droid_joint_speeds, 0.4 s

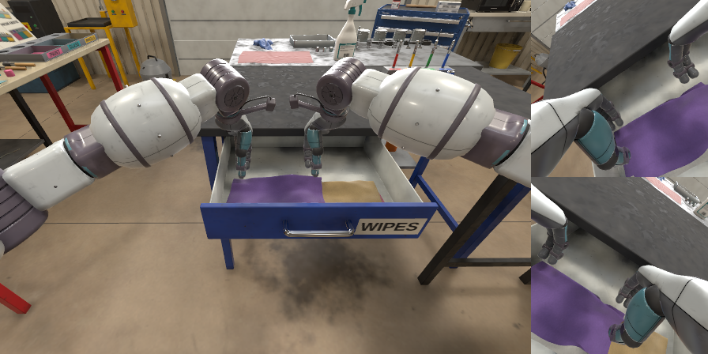R joints 114 39 -76 92 66 -84 53, 827 -136 802, -32 1 -95, 95 -1 -32, 47, tips 21 24 153, 30 91 154, 6 91 155. L joints 107 30 -66 91 58 -92 53, 825 65 799, -31 0 -95, -95 0 31, 46, tips 21 -25 153, 30 -91 155, 6 -92 154. Torso joints 275. Base. Head 0 40. Camera 264 0 1234, 77 0 -64, 0 -100 0

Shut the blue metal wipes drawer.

[0.02, 0.07, 0.03, 0.18, -0.06, -0.02, 0.09, 0.81, 0.000, 0.035, 0.000, 0.000, -0.034, -0.001, 0.000, -0.035, -0.001, 0.02, 0.06, 0.03, 0.17, -0.05, -0.03, 0.07, 0.61, 0.000, 0.000, 0.000, 0.000, 0.000, 0.000, 0.000, 0.000, 0.000, 0.000, 0.000, 0.000, 0.000, 0.00, 0.00]
